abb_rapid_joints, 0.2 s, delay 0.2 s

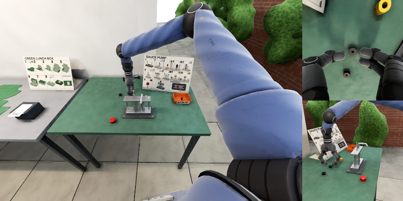R joints 110 21 -126 84 -63 21 -16, 884 -140 31, 0 0 -100, -98 20 0, 38, tips 0 -31 159, 15 29 160, -15 29 160. Torso joints 607. Camera 136 -34 609, 69 -26 -67, -36 -93 0
MoveAbsJ [109.8,21.1,-125.9,84.3,-63.4,20.6,-16.2], vmax, fine, tool0;
g_MoveTo 37.7;
Set_thumb [0.0,-31.1,158.8];
Set_index [15.2,28.9,160.0];
Set_middle [-15.2,29.2,160.1];
Set_torso [606.8];

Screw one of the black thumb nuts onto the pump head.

MoveAbsJ [108.2,21.1,-126.1,83.8,-62.6,19.4,-16.3], vmax, fine, tool0;
g_MoveTo 37.9;
Set_thumb [0.0,-31.0,159.0];
Set_index [15.2,29.0,160.0];
Set_middle [-15.2,29.5,160.2];
